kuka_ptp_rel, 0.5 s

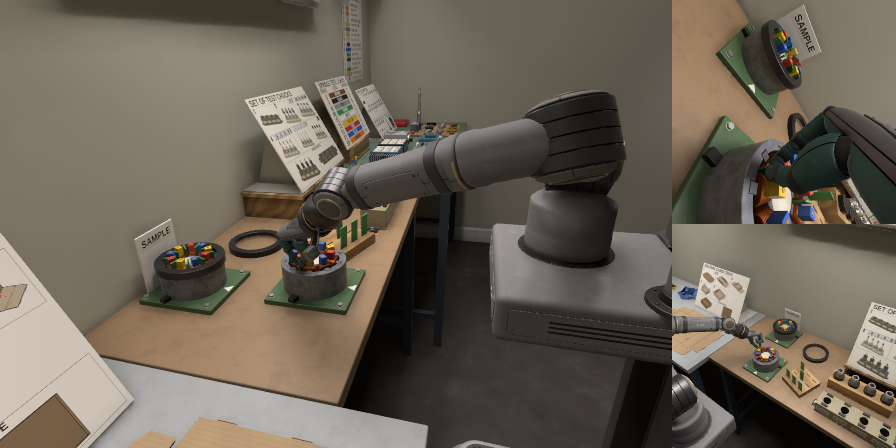R joints -83 70 -74 107 48 26 10, 525 98 909, 4 -34 -94, 96 -25 13, 0, tips 13 33 104, 14 44 105, 6 37 53. Torso joints 575. Base. Camera 222 745 1274, 30 -87 -38, -95 -31 -5

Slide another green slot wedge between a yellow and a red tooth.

PTP_REL {A1 -0.20, A2 0.73, A3 -0.21, A4 -0.92, A5 -0.20, A6 0.86, A7 0.97}
SET_thumb({thumb_x -0.7, thumb_y -8.5, thumb_z 2.2})
SET_index({index_x -0.9, index_y 8.2, index_z 2.7})
